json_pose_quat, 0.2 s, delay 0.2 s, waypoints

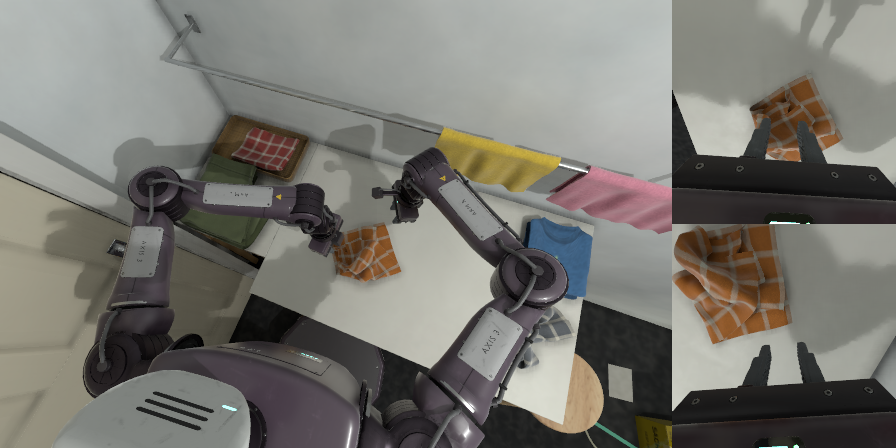R 550 -156 123, -5 16 -99, 95 32 0, 33. L 421 7 126, 1 -10 -100, 98 -20 3, 33. Base. Camera 215 -129 988, 29 16 -94, 23 -97 -9
{"right": {"position": [0.550, -0.156, 0.123], "rotation": [0.067, -0.582, -0.809, -0.051], "gripper": 0.033}, "left": {"position": [0.421, 0.007, 0.126], "rotation": [0.041, 0.775, 0.630, -0.028], "gripper": 0.033}, "base": [0.000, 0.000, 0.000]}

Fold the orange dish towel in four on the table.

{"right": {"position": [0.552, -0.144, 0.120], "rotation": [0.064, -0.572, -0.817, -0.050]}, "left": {"position": [0.430, 0.018, 0.125], "rotation": [0.050, 0.723, 0.688, -0.032]}, "base": [0.000, 0.000, -0.001]}
